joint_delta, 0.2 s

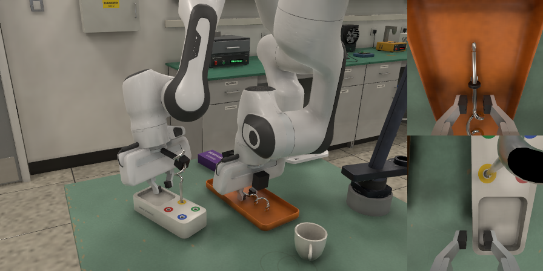R joints 13 24 11 136 25 25 -122, 494 -141 50, -14 22 -97, 83 55 0, 24. L joints 46 31 13 135 -28 11 12, 282 -100 19, 3 -10 -99, -95 -30 0, 22. Camera 580 640 477, -22 -91 -35, -97 24 -1

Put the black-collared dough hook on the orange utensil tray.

R500490500502498507503500 L493490508504504507496500
